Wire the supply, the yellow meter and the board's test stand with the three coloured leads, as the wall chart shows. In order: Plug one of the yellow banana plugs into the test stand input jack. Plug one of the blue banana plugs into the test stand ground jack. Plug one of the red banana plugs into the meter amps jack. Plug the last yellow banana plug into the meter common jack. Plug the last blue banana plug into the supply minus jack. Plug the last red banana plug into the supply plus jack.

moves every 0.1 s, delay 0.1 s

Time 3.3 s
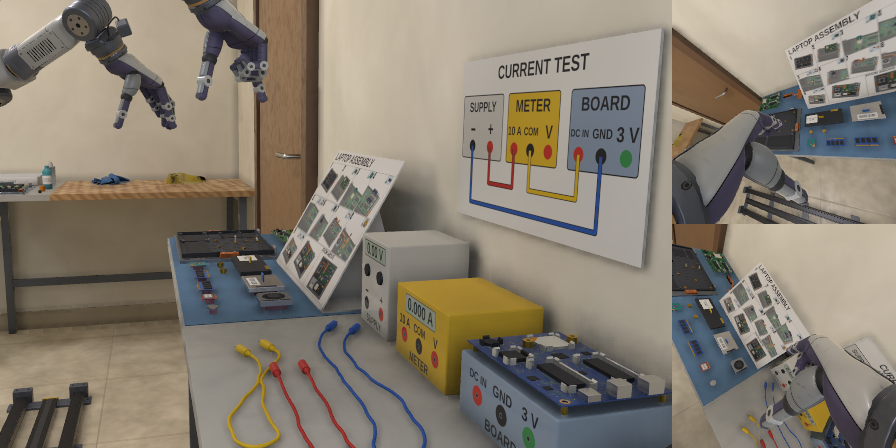C509 R457493506500600500569500572072t515488623i516605624m506544579r490540572l478538567e442421408 L401505580500600500431500428096t515512623i521394624m504394625r487393622l472396602e312486594

R500501499t500510501i500490501r500501496l501500498
R500504498t500512501i500489501
R501508496501500501500t500513501i500487500
R501512495502501501500t500510497i499487490
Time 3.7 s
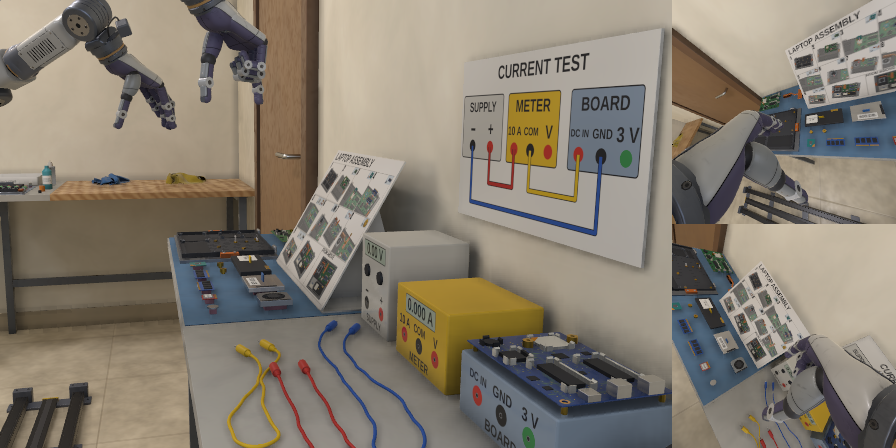C509 R457494506500600500569500572057t515498624i516595625m506544574r490540567l479539560e442421408 L401505580500600500431500428096t515512623i521394624m504394625r487393622l472396602e312486594

R502516493502501501500t500511490i500486484
R502520491502501502500t501513483i501489484
R503524489503501502500i502490491
R503528487504502502500t501511491i502490497
